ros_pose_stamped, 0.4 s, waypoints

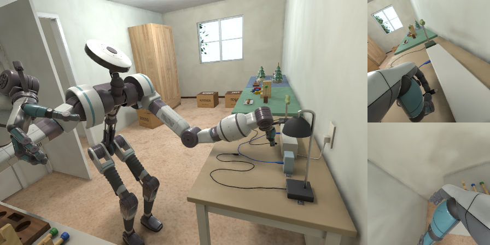R 552 -472 428, 75 46 -48, 27 -87 -41, 119, tips 21 -14 152, 30 130 154, 6 130 155. L 884 459 35, 16 6 -99, 34 -94 0, 0, tips 25 -43 133, 28 -68 135, 9 -57 77. Base. Camera 1152 -624 609, -61 71 -35, 78 62 -11
right_pose: {position: {x: 0.5520, y: -0.4724, z: 0.4282}, orientation: {x: -0.859, y: -0.028, z: -0.443, w: 0.256}}
right_gripper: {position: 0.1190}
right_thumb: {thumb_x: 0.0213, thumb_y: -0.0136, thumb_z: 0.1519}
right_index: {index_x: 0.0299, index_y: 0.1296, index_z: 0.1536}
right_middle: {middle_x: 0.0057, middle_y: 0.1302, middle_z: 0.1545}
left_pose: {position: {x: 0.8837, y: 0.4589, z: 0.0345}, orientation: {x: -0.981, y: -0.172, z: -0.082, w: 0.015}}
left_gripper: {position: 0.0000}
left_thumb: {thumb_x: 0.0248, thumb_y: -0.0433, thumb_z: 0.1326}
left_index: {index_x: 0.0283, index_y: -0.0681, index_z: 0.1352}
left_middle: {middle_x: 0.0090, middle_y: -0.0566, middle_z: 0.0772}
base: {forward: 0.0000, left: 0.0000, turn_left: 0.000}

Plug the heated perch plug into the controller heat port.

right_pose: {position: {x: 0.5520, y: -0.4725, z: 0.4286}, orientation: {x: -0.859, y: -0.028, z: -0.442, w: 0.255}}
left_pose: {position: {x: 0.8867, y: 0.4593, z: 0.0345}, orientation: {x: -0.982, y: -0.167, z: -0.084, w: 0.012}}
left_thumb: {thumb_x: 0.0269, thumb_y: -0.0525, thumb_z: 0.1279}
left_index: {index_x: 0.0285, index_y: -0.0609, index_z: 0.1310}
left_middle: {middle_x: 0.0089, middle_y: -0.0554, middle_z: 0.0776}
base: {forward: 0.0000, left: -0.0001, turn_left: 0.000}
